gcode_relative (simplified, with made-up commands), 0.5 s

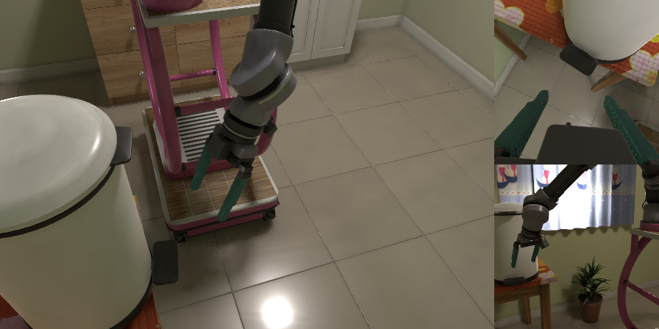R 890 -162 907, 16 -45 -88, -94 -33 0, 80. Camera 1344 -248 1471, -66 23 -72, 31 95 2

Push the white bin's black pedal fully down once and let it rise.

M2
